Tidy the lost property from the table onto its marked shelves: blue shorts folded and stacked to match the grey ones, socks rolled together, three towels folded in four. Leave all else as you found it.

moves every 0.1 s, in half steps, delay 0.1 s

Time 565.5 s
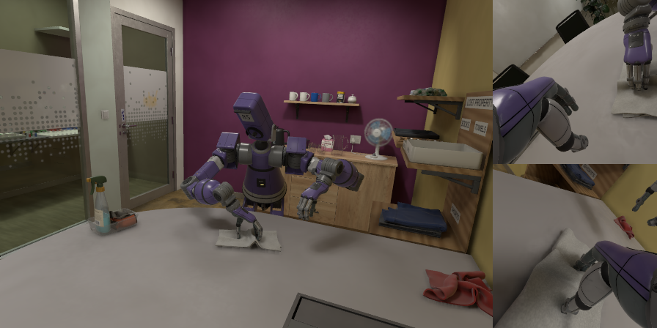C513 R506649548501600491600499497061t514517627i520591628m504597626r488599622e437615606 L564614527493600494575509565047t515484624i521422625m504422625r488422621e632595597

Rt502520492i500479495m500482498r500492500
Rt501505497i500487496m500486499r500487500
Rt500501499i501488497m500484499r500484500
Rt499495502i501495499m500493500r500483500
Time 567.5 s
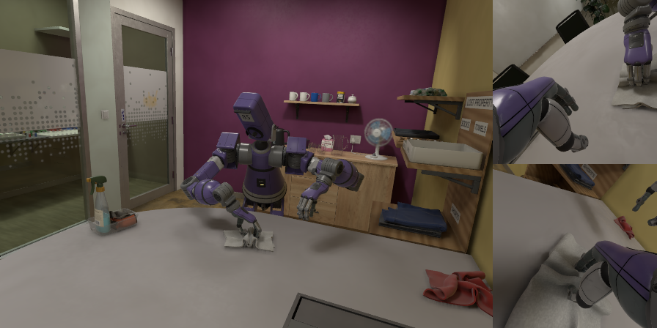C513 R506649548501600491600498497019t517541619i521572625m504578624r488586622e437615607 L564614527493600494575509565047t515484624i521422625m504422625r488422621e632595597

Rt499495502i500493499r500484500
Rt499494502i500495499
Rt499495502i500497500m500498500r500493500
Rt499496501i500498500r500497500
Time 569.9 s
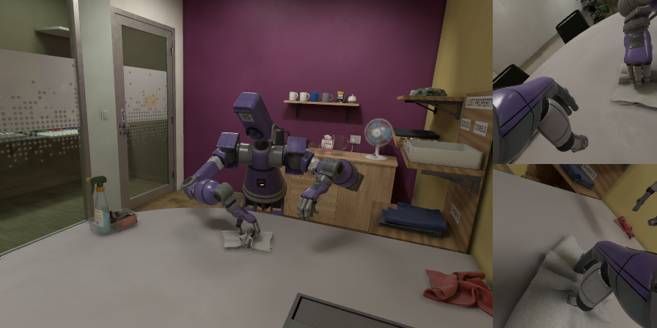C513 R506649548502600491600498497026t515530622i521569624m504573624r487573622e437616607 L564614527493600494575509565047t515484624i521422625m504422625r488422621e632595597

Rt500486501i500508501m500505501
Rt500490500i500506500
Rt500493500
Rt500501500i500499500m500497500r500498500
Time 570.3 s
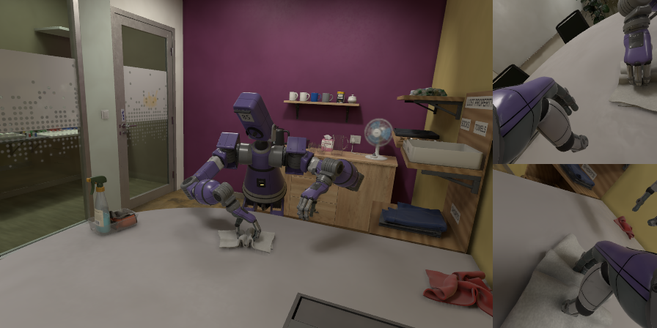C513 R506649548501600491600498497051t515513625i521579626m504580626r487579622e437615607 L564614527493600494575509565047t515484624i521422625m504422625r488422621e632595597

Rt501510499i500496500m500497499r500495500
Rt502522497i500489499m500495498
Rt503531493i500484497m500492498
Rt503529492i500483497m500491498r500497500
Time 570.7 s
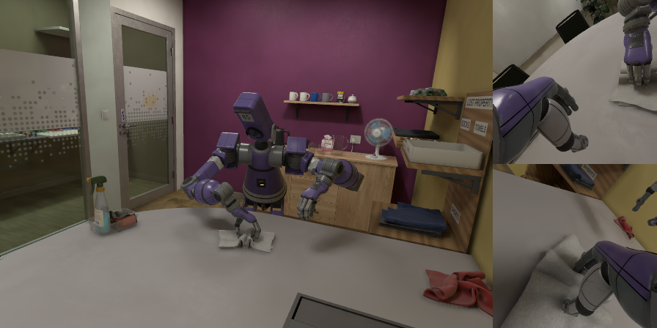C513 R506649548501600491600498497041t515520624i521576625m504577625r487575622e437615607 L564614527493600494575509565047t515484624i521422625m504422625r488422621e632595597

Rt501516495m500492499r500495500
Rt500505499i500493499m500495500r500494500
Rt500500501i499496500m500497501r500494500
Rt500498502r500495499
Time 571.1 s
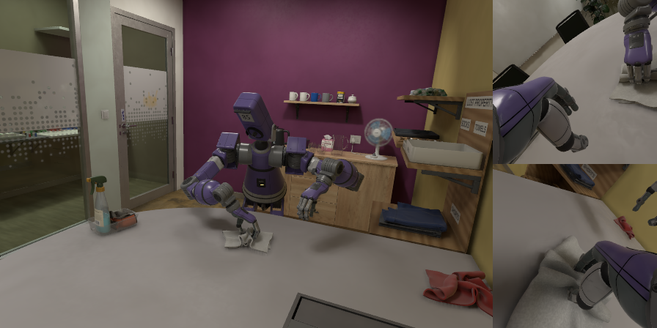C513 R506650548502600491600498497016t516537620i521567624m504569624r487570622e437616607 L564614527493600494575509565047t515484624i521422625m504422625r488422621e632595597

Rt500497501i500497500r500496499
Rt500501501i500496500m500498500r500497500
Rm500498500r500497500
Rt501506499i500495499m500497500
Rt501514495i500489497m500494498r500497500
Rt502519493i500486496m500492498
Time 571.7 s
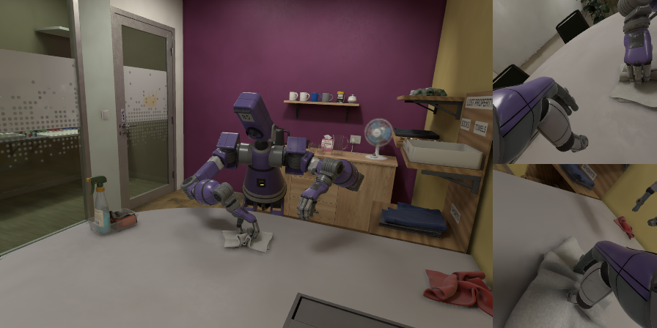C513 R506649548502600491600498497018t515534623i521566625m504567625r487564622e437615607 L564614527493600494575509565047t515484624i521422625m504422625r488422621e632595597

Rt503523491i499484495m500492497
Rt504527488i499482494m500491497r500498499
Rt504530485i499480492m500490496r500497499
Rt504530484i499479492m501489496
Rt505530484
Ri499478492r500497500
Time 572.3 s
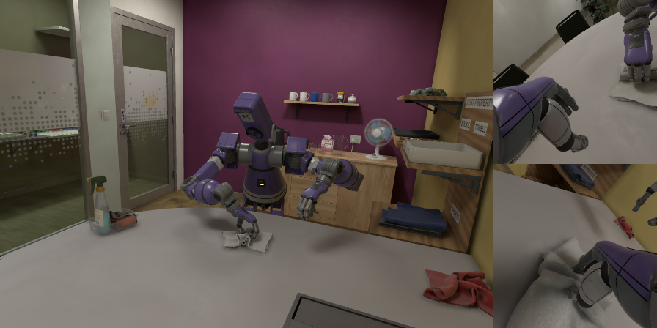C513 R506649548502600491600498497011t515538622i520564624m504564624r487562622e437615607 L564614527493600494575509565047t515484624i521422625m504422625r488422621e632595597

Rt505530484m500489496
hold
Rt505531484m500488496r501497499
Ri500477492
Rr500497499
Ri500477491r500496499
Rt505532484i500477491m501488496
Rt505533483
Rm501488495
hold
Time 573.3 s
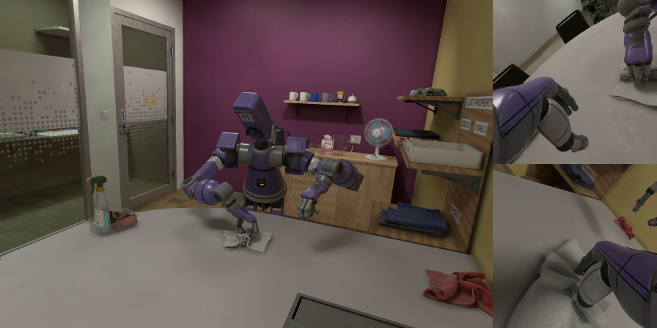C513 R506649548502600491600498497010t514538622i518563625m504563625r487560622e437615607 L564614527493600494575509565047t515484624i521422625m504422625r488422621e632595597

Ri502476491
hold
Rt505532484i501477491
Rt504530486i498479492m500489496
R501506502t503528487i497481493m500490496
Rt502520492i498486495m500492497r500498499
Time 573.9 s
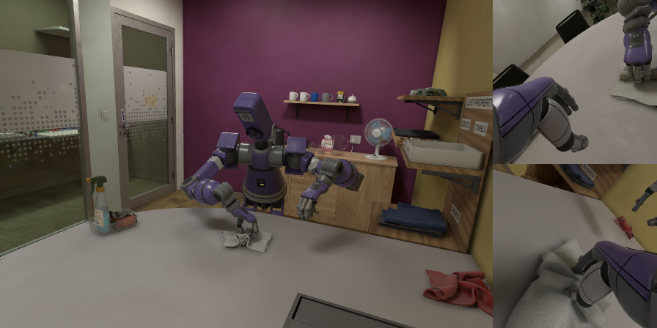C513 R506649548502600491600498497010t516537623i522563625m504563625r487560622e437615607 L564614527493600494575509565047t515484624i521422625m504422625r488422621e632595597

R502506499t501503499i499495498m500498499r500503500
R504506499t500493502i500501500m500502500r500505499
R504506501t500492502i500502500r501505499
R506504500t500490501i500504500m501504500r501506499
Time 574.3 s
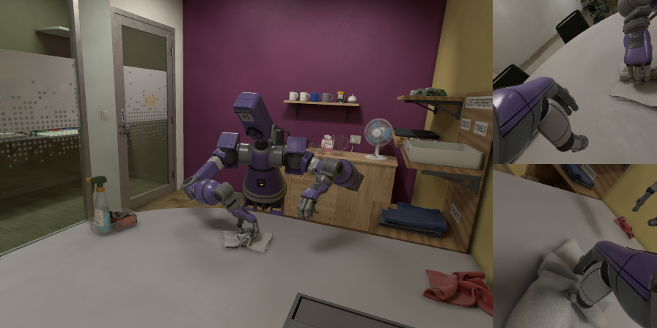C513 R507649548501600491600498497017t515532624i521564625m503564625r487564622e438615606 L564614527493600494575509565047t515484624i521422625m504422625r488422621e632595597

R506504500r500503500
R506504500t500491500i500506500m501506500r500504500
R504504501t500493500
R506504500t500491500i500508500m500507500r500504500
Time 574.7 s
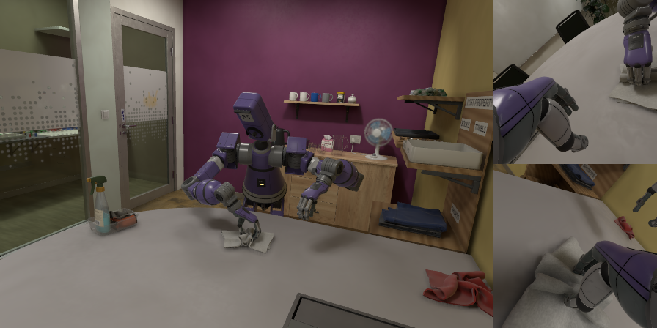C513 R508649548501600491600498497030t515524624i521569625m504569625r488569621e438616606 L564614527493600494575509565047t515484624i521422625m504422625r488422621e632595597

R506504500t501492500i500507500m500507500r500504500
R506504500t501491500i500508500m500508500r500504500
R504504501t501491500i500508500m500508500r500505500
R506504500i500507500
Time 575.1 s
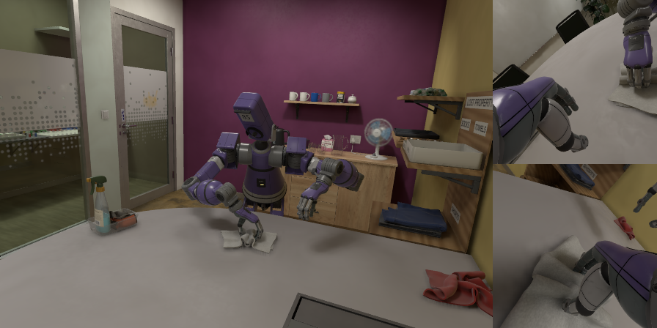C513 R509649548501600491600498497046t515516624i521577625m504577625r488574621e439616606 L564614527493600494575509565047t515484624i521422625m504422625r488422621e632595597

Rt501493500i501507500m500506500r500505500
R504502499
R506502500t501494500i500505500m499505500r500505500
R506504500t501496500
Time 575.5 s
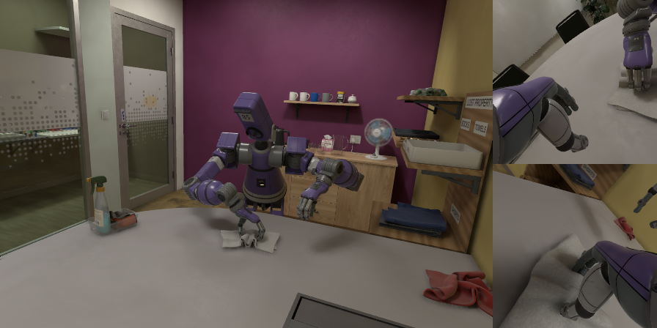C513 R510649548501600491600498497059t515509624i522584625m504584625r488579621e440616605 L564614527493600494575509565047t515484624i521422625m504422625r488422621e632595597

R506504500t501495500i500505500m499504500r500504500
R506502500i500503501m500503501
R506502500t500496501i500505501m500504501r500504500
R506504500i500503500
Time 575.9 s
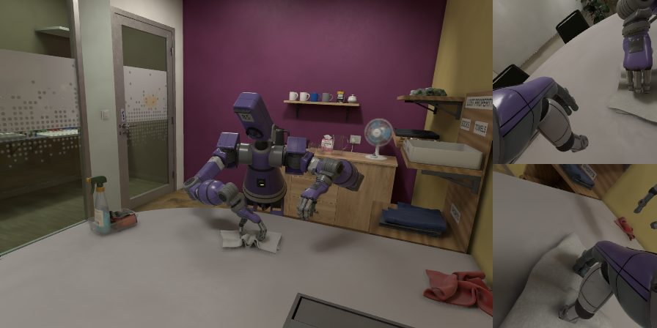C513 R512649548501600491600498497068t515505624i521588625m503588625r488584621e440616605 L564614527493600494575509565047t515484624i521422625m504422625r488422621e632595597

R506504500t500496500i500504500m501504500r500505500
R506504500t500501500m501502500r500501500
Rt500504500i500501500m501500500r500498500
R506502500t500504500i500499500m500499500r500499500
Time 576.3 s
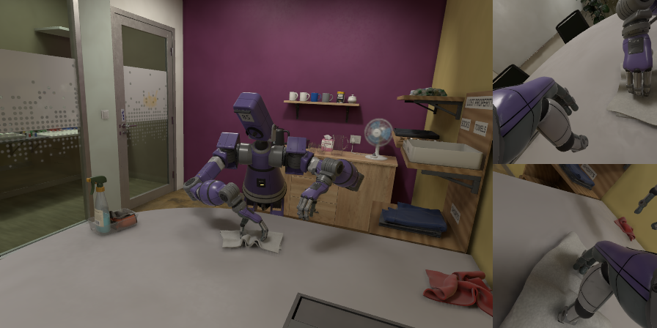C513 R513649548501600491600498497075t515502624i521592626m504591625r488587621e441616604 L564614527493600494575509565047t515484624i521422625m504422625r488422621e632595597

Rt500502500r500503500e501494497
R504504501t500499500r500505500
Rt500499500
Rm500501500r500502500
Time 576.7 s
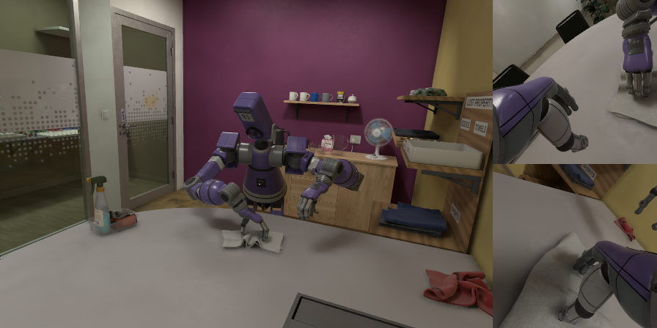C513 R513649548501600491600498497072t515503624i521590626m504590625r488590621e441615604 L564614527493600494575509565047t515484624i521422625m504422625r488422621e632594597

hold
Rt500498501i500502500m500503500r500502500
R502504499r500502500
R504504499t501496500i500504499m500504500r500503500
R504504499t501496500i500504500m500504500r500503500
R504504501t500495499i500506499m500505500r500504500
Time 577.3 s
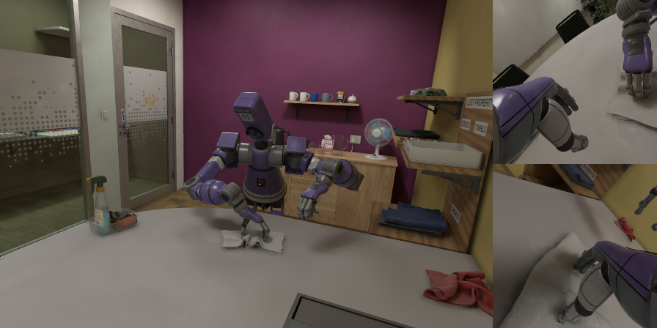C513 R514649548501600491600498497077t515501625i521592625m504593625r487593621e442615604 L564614527493600494575509565047t515484624i521422625m504422625r488422621e632594597

Rt500495499i500505500m500504500
R503504501t500494499i500505500m500505500r500503500
R504502499
R504502501t501495500i500504500m500504500r500503500
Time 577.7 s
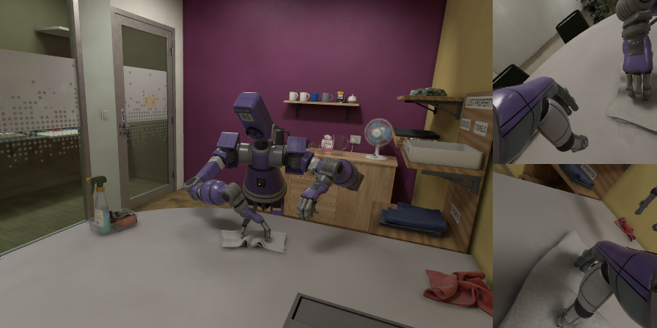C513 R515649548501600491600498497088t515496624i521599625m504599625r487597621e442615604 L564614527493600494575509565047t515484624i521422625m504422625r488422621e632594597

R504502501
R504502501t501497500i500503500m500503500r500503500
R504502499
R504502499r500502500
